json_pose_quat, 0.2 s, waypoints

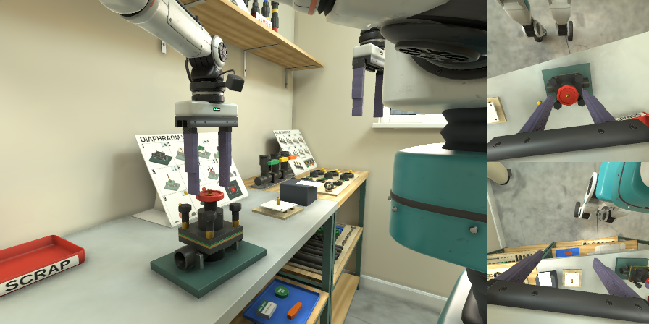R 322 -280 1150, 0 0 -100, 0 100 0, 128. L 452 165 992, 0 -1 -100, -12 99 -1, 73. Base. Camera 11 480 1113, 73 -67 -13, -68 -73 0
{"right": {"position": [0.322, -0.280, 1.150], "rotation": [0.000, 0.000, -1.000, -0.001], "gripper": 0.128}, "left": {"position": [0.452, 0.165, 0.992], "rotation": [0.002, -0.061, 0.998, -0.004], "gripper": 0.073}, "base": [0.000, 0.000, 0.000]}

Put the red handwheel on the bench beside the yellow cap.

{"left": {"position": [0.453, 0.165, 0.983], "rotation": [0.002, -0.061, 0.998, -0.002]}}
